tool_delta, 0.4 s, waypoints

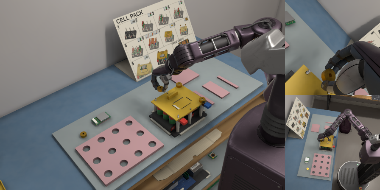R 37 709 876, 0 100 0, -72 0 70, 18, tips 12 23 104, 20 53 105, 5 54 105, -8 35 47, -18 35 43. Base. Camera 1708, -3 65 76, 100 4 0

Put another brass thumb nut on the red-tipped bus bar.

R494500502500501500486t502510497i498495499m500494498r500500500l500500500 B496514519
